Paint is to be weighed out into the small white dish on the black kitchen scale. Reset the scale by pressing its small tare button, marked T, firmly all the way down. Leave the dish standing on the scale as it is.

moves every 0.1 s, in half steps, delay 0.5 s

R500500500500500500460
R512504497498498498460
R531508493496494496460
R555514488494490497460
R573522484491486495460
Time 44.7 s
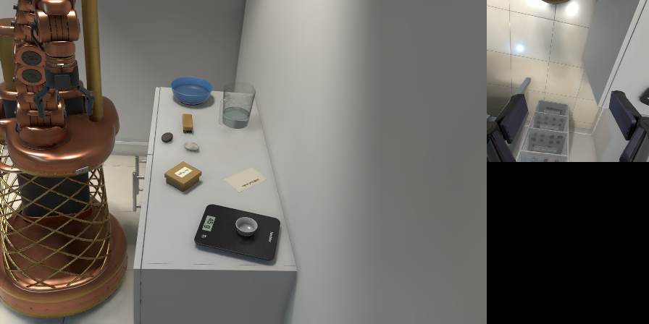C535 R410652498500600500595500533096e385593550

R587530482489486493460
R595534481487486493460
R598540477487486491460
R598544479489486491460
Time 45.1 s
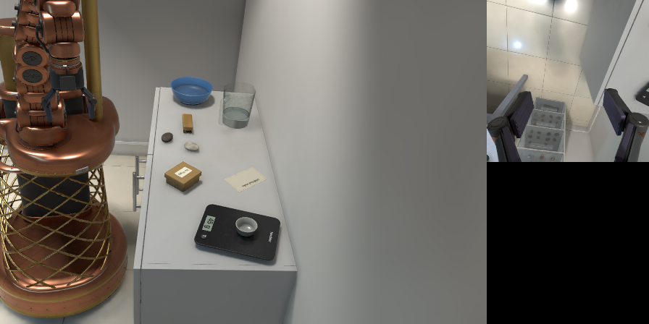C535 R415653497501600498594499535080e386594550

R596548479489486491461
R594550479487486491500
R592554480487486491500
R593558482487486491500
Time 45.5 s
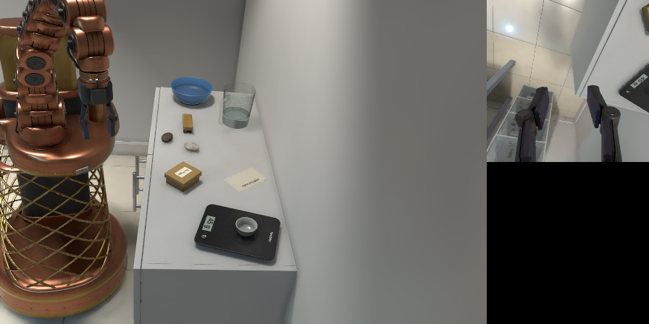C535 R433659493505599491589499545044e395599547

R591560482487486491500
R588558480487484491500
R588562480489486491500
R585566483491488493500
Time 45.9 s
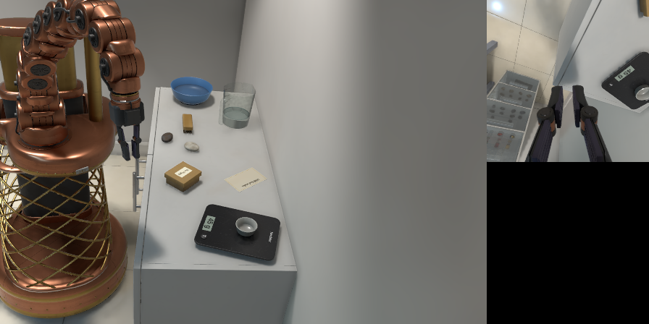C535 R453670489511598484584499554008e407606543

R579564483491490493500
R575562484493494495500
R567552487496496496500
R555550488
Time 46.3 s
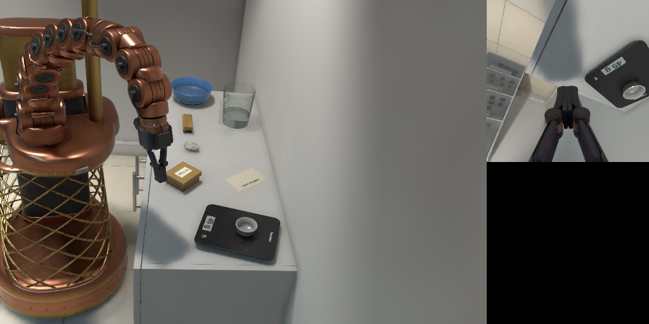C535 R473683484518596478578500562000e418617540

R543536489
R533528492
R522514496
hold
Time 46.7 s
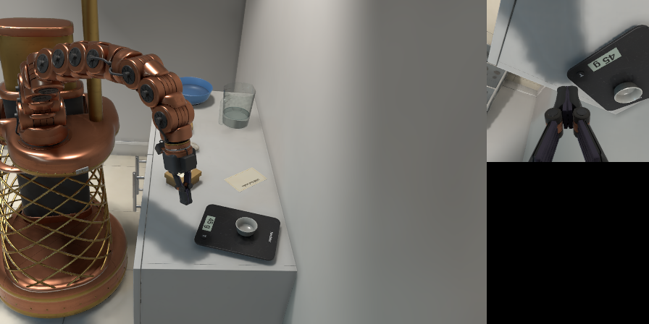C535 R489696481521594475574501567000e427630534

hold
hold
R500500498
R507510491
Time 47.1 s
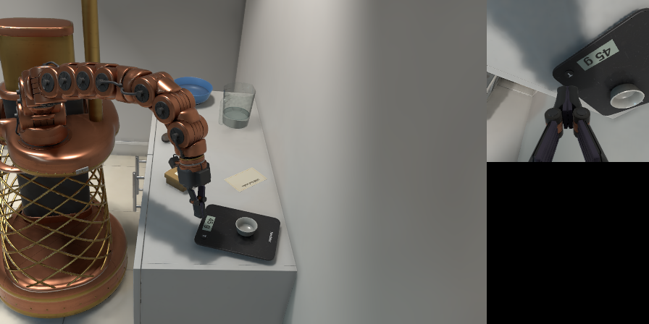C535 R498704479522594475574500567000e435643527

R512522485500500498500
R516532482
R516536484
R515540486
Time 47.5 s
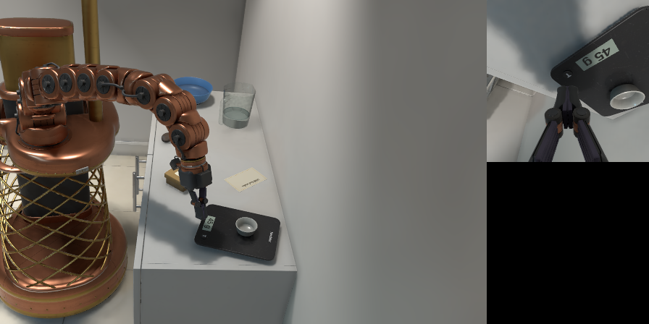C535 R498704479523594475574500567000e434642527

R507534491
R503528494
R502522496
R502520498
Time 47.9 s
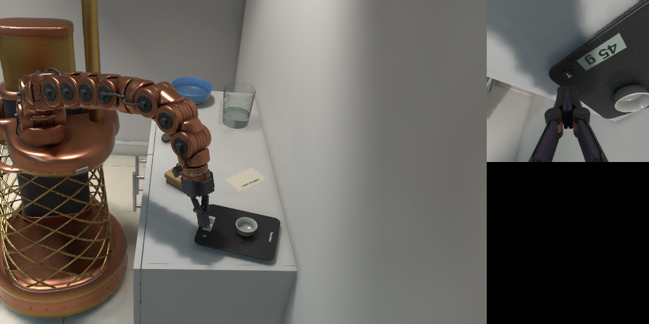C535 R501709476523594475574500567000e436647524

R502518498
R502520498
R502522498
R502524498
